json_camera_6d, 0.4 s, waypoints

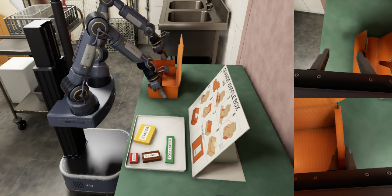R 99 -17 1278, 48 74 47, -8 57 -82, 9. L 130 -268 1542, 50 73 46, -8 57 -82, 62. Base. Camera 744, -4 -82 -57
{"right": {"position": [0.099, -0.017, 1.278], "rotation": [0.872, -0.358, -0.335, -0.078, 0.573, -0.816], "gripper": 0.009}, "left": {"position": [0.130, -0.268, 1.542], "rotation": [0.860, -0.374, -0.346, -0.082, 0.569, -0.818], "gripper": 0.062}, "base": [0.000, 0.000, 0.000]}

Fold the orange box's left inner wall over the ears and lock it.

{"right": {"position": [0.101, -0.011, 1.281], "rotation": [0.858, -0.376, -0.350, -0.082, 0.572, -0.816], "gripper": 0.008}, "left": {"position": [0.123, -0.262, 1.469], "rotation": [0.860, -0.371, -0.351, -0.086, 0.573, -0.815], "gripper": 0.062}, "base": [0.000, 0.000, 0.001]}
